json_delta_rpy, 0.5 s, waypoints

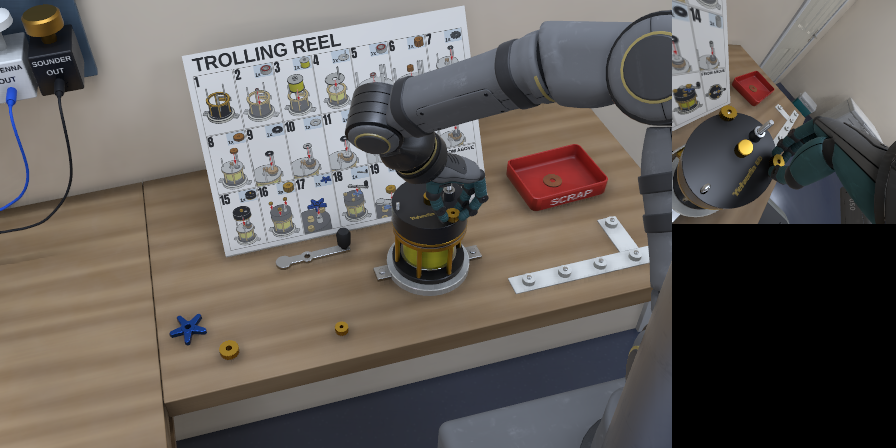R 447 75 963, 1 1 -100, 4 -100 -1, 11, tips 11 27 104, 20 50 105, 6 51 105. Base. Camera -220 350 1658, 70 -13 -70, -23 -97 -6

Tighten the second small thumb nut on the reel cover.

{"arm": {"position": {"x": 0.4, "y": -0.5, "z": 0.2}, "rotation": {"roll": -0.6, "pitch": 0.6, "yaw": 6.1}, "thumb": {"thumb_x": -0.1, "thumb_y": -1.2, "thumb_z": 0.0}, "index": {"index_x": -0.3, "index_y": 0.8, "index_z": 0.1}, "middle": {"middle_x": -0.3, "middle_y": 1.0, "middle_z": 0.1}}, "base": {"forward": 0.1, "left": -0.1, "turn_left": 0.0}}
